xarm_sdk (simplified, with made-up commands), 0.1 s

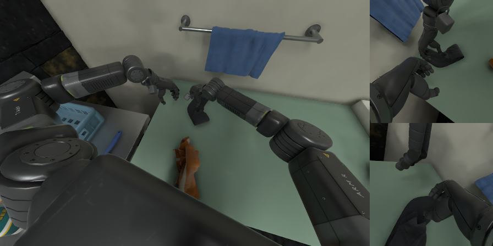R 539 203 67, 8 9 -99, 69 71 12, 44, tips 15 18 125, 21 76 125, 4 76 125, -13 77 122, -27 79 110. L 432 298 132, 0 0 -100, -84 55 0, 46, tips 15 -16 124, 21 -77 125, 4 -77 125, -13 -78 121, -28 -80 109. Base. Head 26 54. Camera 74 35 578, 49 25 -83, 43 -90 -1
right.set_servo_cartesian([539.2, 203.4, 67.2, 173.0, -0.1, 135.7])
right.set_gripper_position(385)
right.move_thumb(14.9, 17.7, 124.5)
right.move_index(21.1, 76.1, 125.3)
right.move_middle(4.0, 76.3, 125.4)
right.move_ring(-12.6, 76.7, 121.6)
right.move_little(-27.4, 78.6, 109.6)
left.set_servo_cartesian([431.8, 297.7, 131.8, 180.0, 0.1, -123.0])
left.set_gripper_position(405)
left.move_thumb(15.0, -16.4, 124.1)
left.move_index(21.2, -77.2, 125.2)
left.move_middle(3.6, -77.0, 125.3)
left.move_ring(-12.7, -77.6, 121.5)
left.move_little(-28.0, -79.5, 109.1)
base.move(0.0, 0.0, 0.0)
head.move(25.7, 54.4)

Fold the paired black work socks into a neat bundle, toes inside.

right.set_servo_cartesian([537.5, 201.9, 67.1, 173.0, -0.1, 135.7])
right.set_gripper_position(384)
right.move_thumb(15.0, 17.4, 124.5)
right.move_index(21.1, 76.2, 125.3)
right.move_middle(4.1, 75.9, 125.3)
right.move_ring(-12.6, 76.3, 121.6)
right.move_little(-27.6, 78.3, 109.6)
left.set_servo_cartesian([431.8, 297.8, 131.8, 180.0, 0.1, -123.0])
left.set_gripper_position(407)
left.move_thumb(15.1, -16.1, 124.1)
left.move_index(21.1, -76.5, 125.2)
left.move_middle(3.6, -76.6, 125.3)
left.move_ring(-12.6, -76.9, 121.5)
left.move_little(-27.9, -79.7, 109.1)
base.move(-0.1, 0.2, 0.0)
